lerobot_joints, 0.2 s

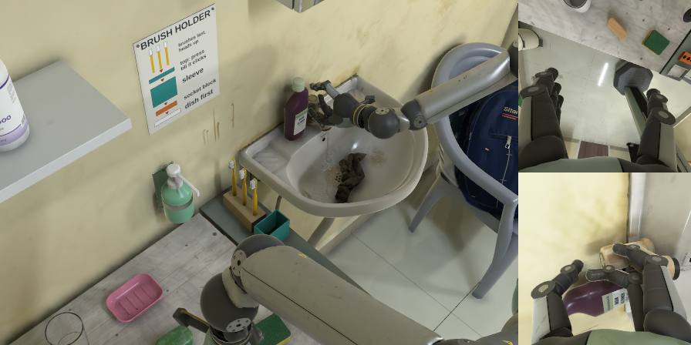R joints 69 56 -105 97 20 -57 -89, 719 -362 186, 90 -28 -33, -32 9 -94, 8, tips 0 -42 145, 23 21 146, 0 -16 121, -23 22 146. L joints -19 133 9 108 -62 33 -142, 457 446 339, 0 0 -100, 0 -100 0, 126, tips 0 76 145, 23 -74 147, 0 -74 147, -23 -74 147. Torso joints 860. Base. Camera 233 755 1259, 34 -57 -75, -85 -53 1
{"right_j1.pos": 68.7, "right_j2.pos": 55.6, "right_j3.pos": -105.4, "right_j4.pos": 97.1, "right_j5.pos": 20.0, "right_j6.pos": -57.4, "right_j7.pos": -89.0, "right_grip.pos": 6, "right_thumb_x.pos": 0.0, "right_thumb_y.pos": -42.0, "right_thumb_z.pos": 144.7, "right_index_x.pos": 23.0, "right_index_y.pos": 20.5, "right_index_z.pos": 146.4, "right_middle_x.pos": 0.0, "right_middle_y.pos": -16.2, "right_middle_z.pos": 120.9, "right_ring_x.pos": -23.0, "right_ring_y.pos": 21.6, "right_ring_z.pos": 145.8, "left_j1.pos": -19.0, "left_j2.pos": 132.9, "left_j3.pos": 9.5, "left_j4.pos": 108.5, "left_j5.pos": -61.5, "left_j6.pos": 33.1, "left_j7.pos": -141.9, "left_grip.pos": 100, "left_thumb_x.pos": 0.0, "left_thumb_y.pos": 75.7, "left_thumb_z.pos": 144.9, "left_index_x.pos": 23.0, "left_index_y.pos": -74.1, "left_index_z.pos": 146.5, "left_middle_x.pos": 0.0, "left_middle_y.pos": -74.1, "left_middle_z.pos": 146.5, "left_ring_x.pos": -23.0, "left_ring_y.pos": -74.1, "left_ring_z.pos": 146.5, "t1.pos": 860.3, "forward.pos": 0.0, "left.pos": 0.0, "turn_left.pos": 0.0}

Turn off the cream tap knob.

{"right_j1.pos": 68.8, "right_j2.pos": 54.0, "right_j3.pos": -105.4, "right_j4.pos": 94.3, "right_j5.pos": 21.5, "right_j6.pos": -56.9, "right_j7.pos": -89.0, "right_grip.pos": 7, "right_thumb_x.pos": 0.0, "right_thumb_y.pos": -42.4, "right_thumb_z.pos": 144.7, "right_index_x.pos": 23.0, "right_index_y.pos": 19.1, "right_index_z.pos": 146.2, "right_middle_x.pos": 0.0, "right_middle_y.pos": -16.2, "right_middle_z.pos": 121.5, "right_ring_x.pos": -23.0, "right_ring_y.pos": 17.9, "right_ring_z.pos": 146.7, "left_j1.pos": -19.6, "left_j2.pos": 133.1, "left_j3.pos": 9.7, "left_j4.pos": 108.0, "left_j5.pos": -61.4, "left_j6.pos": 33.3, "left_j7.pos": -141.9, "left_grip.pos": 100, "left_thumb_x.pos": 0.0, "left_thumb_y.pos": 75.7, "left_thumb_z.pos": 144.9, "left_index_x.pos": 23.0, "left_index_y.pos": -74.1, "left_index_z.pos": 146.5, "left_middle_x.pos": 0.0, "left_middle_y.pos": -74.1, "left_middle_z.pos": 146.5, "left_ring_x.pos": -23.0, "left_ring_y.pos": -74.1, "left_ring_z.pos": 146.5, "t1.pos": 860.3, "forward.pos": -0.1, "left.pos": -0.1, "turn_left.pos": 0.0}
